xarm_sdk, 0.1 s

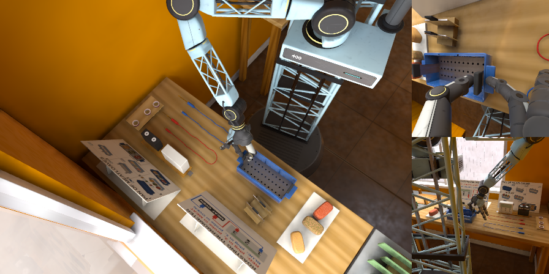R 449 -123 99, 31 34 -89, -24 -88 -42, 23, tips 0 -25 176, 30 122 159, 0 22 178, -30 125 157. Base. Camera 950 11 1526, -33 -22 -92, -43 90 -6
arm.set_servo_cartesian([449.1, -123.0, 99.3, -154.6, -10.9, -20.1])
arm.set_gripper_position(130)
arm.move_thumb(0.0, -24.6, 175.7)
arm.move_index(30.3, 122.1, 159.4)
arm.move_middle(0.0, 22.0, 177.9)
arm.move_ring(-30.3, 124.7, 156.8)
base.move(0.0, 0.0, 0.0)

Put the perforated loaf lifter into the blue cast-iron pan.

arm.set_servo_cartesian([450.1, -122.8, 99.2, -154.6, -10.9, -20.1])
arm.set_gripper_position(133)
arm.move_thumb(0.0, -25.3, 175.6)
arm.move_index(30.3, 126.0, 155.4)
arm.move_middle(0.0, 23.0, 177.6)
arm.move_ring(-30.3, 125.7, 156.4)
base.move(0.2, 0.0, 0.0)
